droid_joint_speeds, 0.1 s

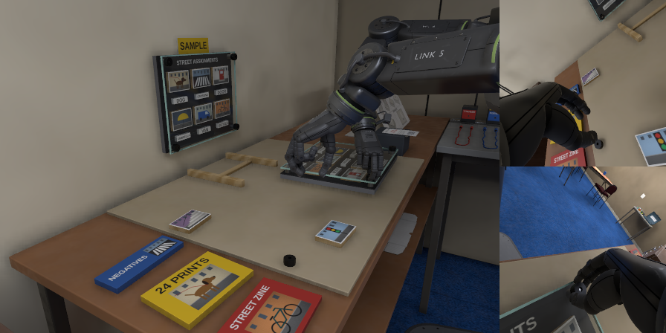R joints 97 25 -128 109 122 -25 -55, 369 4 58, 0 0 -100, -33 94 0, 13, tips 14 26 104, 20 51 105, 5 54 106, -9 36 47, -18 35 43. L joints 99 80 -107 123 57 -57 54, 481 322 171, 0 0 -100, -100 0 0, 25, tips 12 -20 104, 20 -58 106, 5 -59 105, -8 -34 55, -18 -33 50. Torso joints 724. Base. Camera 391 951 394, 30 -90 -32, -95 -31 -2

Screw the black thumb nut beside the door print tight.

[0.00, -0.01, 0.00, -0.01, 0.00, 0.00, 0.00, 0.79, -0.004, -0.029, 0.003, 0.007, 0.025, 0.001, -0.005, 0.017, 0.002, 0.001, -0.012, 0.004, 0.000, 0.000, 0.000, 0.00, 0.00, 0.00, -0.01, 0.01, 0.01, -0.01, 0.69, 0.000, 0.000, 0.000, 0.000, 0.000, 0.000, 0.000, 0.000, 0.000, 0.000, 0.000, 0.000, 0.000, 0.000, 0.000, 0.000, 0.000, 0.000, 0.00]
